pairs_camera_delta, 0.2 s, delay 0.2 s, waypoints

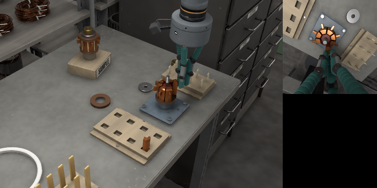R 114 -35 1004, -5 78 62, -62 -51 59, 6. Camera 689, 4 -78 -62

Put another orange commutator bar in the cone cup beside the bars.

position x=-3 y=+7 z=+5 rotation rx=-0.2 ry=+0.1 rz=-0.2 grip=+15
